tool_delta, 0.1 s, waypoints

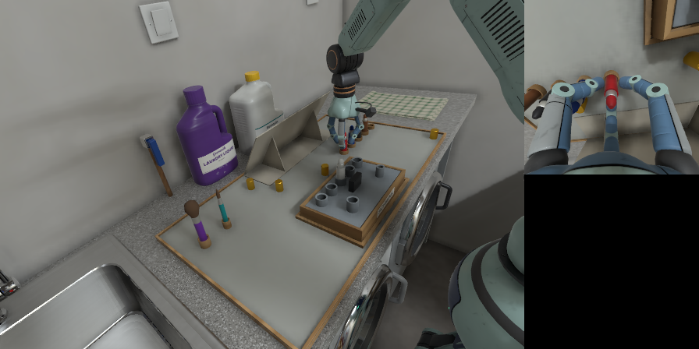R 197 421 774, 0 100 -1, -99 0 -13, 27, tips 0 -21 146, 18 10 147, -20 11 146. Base. Camera 475, -8 55 83, 99 15 0

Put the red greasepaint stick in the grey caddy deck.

R501500502500500500495t500503500i496499500m502499500 B499500500
